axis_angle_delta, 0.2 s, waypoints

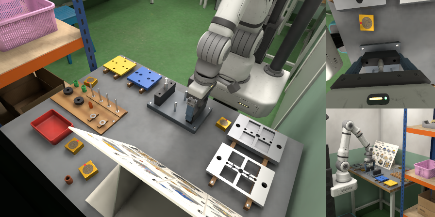R 394 0 53, 0 0 -100, 100 0 0, 100. Camera 850 153 545, -57 -36 -74, -58 81 6

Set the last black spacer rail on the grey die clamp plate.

position: 0.0 0.0 0.2; rotation: 0.49 -0.85 -0.19 0.1; gripper: 9.0
